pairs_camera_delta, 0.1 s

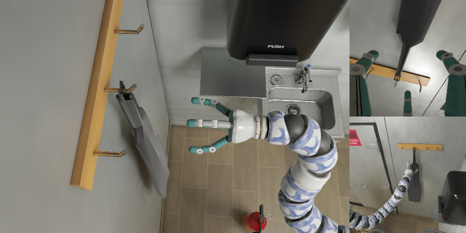R 50 21 793, -99 -4 12, -10 83 -55, 135, tips 0 -76 146, 65 37 147, -65 38 147. Camera 2448, -5 -36 -93

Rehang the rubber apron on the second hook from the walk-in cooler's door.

done
